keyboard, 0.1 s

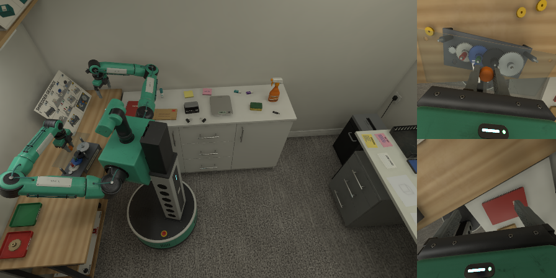R -750 1192 1362, -1 100 0, 28 0 96, 110. L -847 1219 878, -1 100 0, 16 0 99, 27. Base. Camera 1406, 0 79 61, 100 0 0

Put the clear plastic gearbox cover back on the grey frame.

L> d2 f6 s1 e1 x27
